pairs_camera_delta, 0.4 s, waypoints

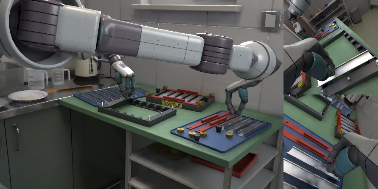R 421 74 1347, 2 97 23, -70 -15 70, 7, tips 21 44 153, 30 72 155, 6 72 155. L -79 -2 1513, 8 97 22, -77 -8 63, 0, tips 21 -49 153, 29 -65 155, 6 -66 154. Base. Camera 477, 2 -96 -27

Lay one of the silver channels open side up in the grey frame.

R: position x=-1 y=+21 z=+6 grip=+1 thumb thumb_x=+0 thumb_y=-1 thumb_z=+1 index index_x=+0 index_y=+0 index_z=+1 middle middle_x=+0 middle_y=+0 middle_z=+0 | L: position x=+1 y=+1 z=-1 rotation rx=+4.0 ry=-2.0 rz=+7.0 thumb thumb_x=+2 thumb_y=-16 thumb_z=-6 index index_x=+0 index_y=+10 index_z=-5 middle middle_x=+0 middle_y=+5 middle_z=-3 | base forward=+0 left=+0 turn_left=+0.0
